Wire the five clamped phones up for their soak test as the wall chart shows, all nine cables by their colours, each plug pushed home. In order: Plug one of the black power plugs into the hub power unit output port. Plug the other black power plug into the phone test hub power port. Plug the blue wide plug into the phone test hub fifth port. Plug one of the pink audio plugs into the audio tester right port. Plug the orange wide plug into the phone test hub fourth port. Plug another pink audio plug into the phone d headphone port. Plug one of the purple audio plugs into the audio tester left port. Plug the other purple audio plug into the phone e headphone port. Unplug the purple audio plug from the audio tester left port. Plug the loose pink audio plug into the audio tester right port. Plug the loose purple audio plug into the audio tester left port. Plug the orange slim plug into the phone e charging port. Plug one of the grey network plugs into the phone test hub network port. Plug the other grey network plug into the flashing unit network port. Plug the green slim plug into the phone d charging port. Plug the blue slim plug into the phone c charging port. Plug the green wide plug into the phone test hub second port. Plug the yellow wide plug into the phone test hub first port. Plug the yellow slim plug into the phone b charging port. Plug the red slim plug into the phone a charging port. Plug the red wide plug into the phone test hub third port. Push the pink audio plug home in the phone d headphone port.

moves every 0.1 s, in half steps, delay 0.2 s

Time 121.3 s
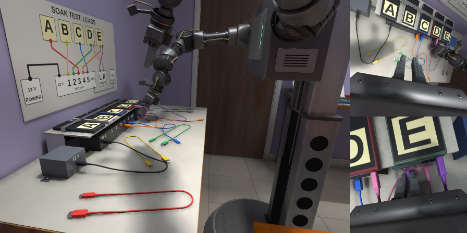C516 R454572502450586508517501599008e511478544 L474506418466588534515469594016e513439336

R523500497
R519500497
R515500496e499496497
R515502496e499496497
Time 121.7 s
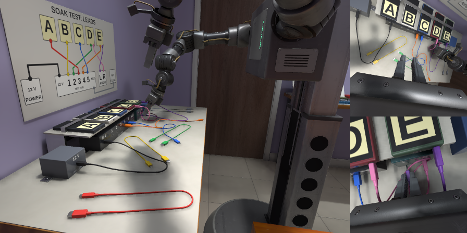C516 R459572502450586508517500599008e511478545 L475506418466588534515469594016e513439336

R510500498e499494497
hold
hold
R502500501
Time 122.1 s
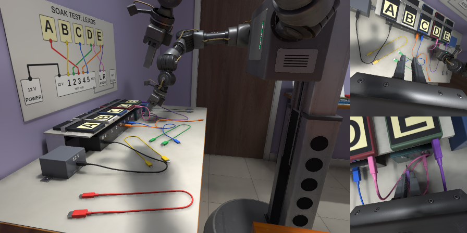C516 R460572501450586508517500599008e511476544 L474506418466587534515469594016e513439336

hold
R507494499
R517486497
R526468496 L499508517499500502512
R536448494 L497524547497500501500
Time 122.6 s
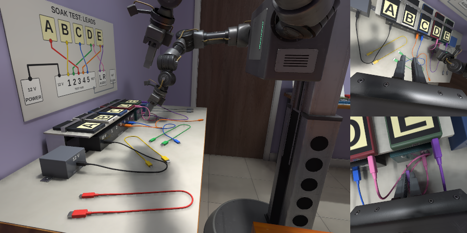C516 R461571501451586508517500599008e511476545 L474506418466588534515469594016e513439336

R533426499498500499500 L493542576495500502500
R526412511496500498500 L492552593494500504500
R522408534493500497500 L490556601491500505500
R528420560490498498500 L492556602490500507500e442506632
